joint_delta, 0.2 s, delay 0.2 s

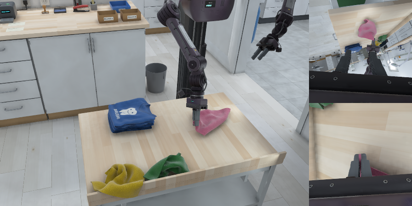R joints 82 29 -126 55 -34 -9 26, 689 -316 864, 47 -15 -87, -88 -20 -43, 3. L joints 86 84 -117 124 -17 14 31, 421 149 1031, 32 -77 -56, 92 11 38, 40. Torso joints 833. Base. Camera 1658 -819 1713, -79 24 -56, 28 96 2

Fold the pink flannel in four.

R453500528420551575415497 L501501500501499500501500 B500500500
